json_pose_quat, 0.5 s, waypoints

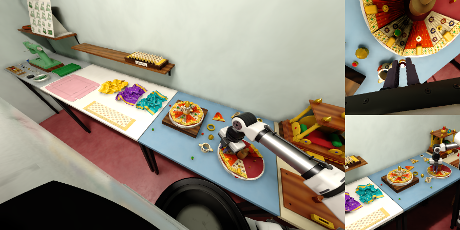R 603 -72 884, -1 1 -100, -62 -78 0, 15. Base. Camera 240 37 1448, 59 31 -74, 47 -88 0
{"arm": {"position": [0.603, -0.072, 0.884], "rotation": [0.005, -0.944, 0.330, 0.006], "gripper": 0.015}, "base": [0.000, 0.000, 0.000]}

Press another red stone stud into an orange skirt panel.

{"arm": {"position": [0.599, -0.129, 0.865], "rotation": [-0.001, -0.901, 0.433, 0.004], "gripper": 0.000}}
